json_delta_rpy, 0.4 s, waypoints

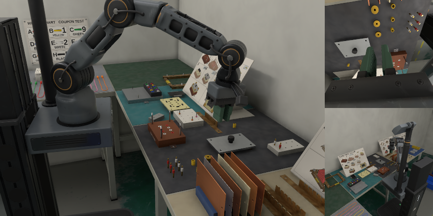R 512 -273 196, -7 5 -100, -98 -20 6, 14. Base. Camera 205 -999 557, 16 90 -40, 98 -17 -1

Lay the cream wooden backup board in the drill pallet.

{"arm": {"position": {"x": -15.2, "y": -102.5, "z": 6.5}, "rotation": {"roll": -2.1, "pitch": -3.4, "yaw": -3.4}, "grip": 0.14}}
